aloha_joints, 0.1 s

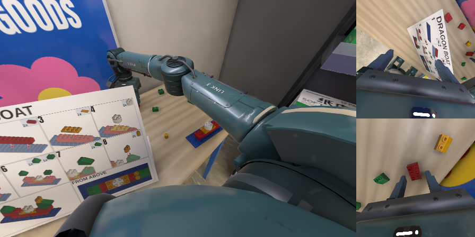R joints 92 1 -102 24 -79 88 -117, 643 -118 50, -1 -1 -100, 65 76 -1, 50. L joints 152 50 -113 97 131 -112 87, 355 268 356, 0 1 -100, 65 -76 -1, 110. Torso joints 284. Base. Head -33 45. Camera 98 -44 415, 60 -38 -70, -54 -84 0
[2.645, 0.879, -1.968, 1.695, 2.284, -1.957, 1.522, 1.00, 1.610, 0.016, -1.772, 0.419, -1.375, 1.533, -2.037, 0.45, 0.284, 0.000, 0.000, 0.000, -0.572, 0.780]

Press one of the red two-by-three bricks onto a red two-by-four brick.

[2.644, 0.880, -1.967, 1.695, 2.284, -1.957, 1.522, 1.00, 1.609, 0.018, -1.773, 0.424, -1.376, 1.530, -2.034, 0.45, 0.284, 0.000, 0.000, 0.000, -0.570, 0.779]
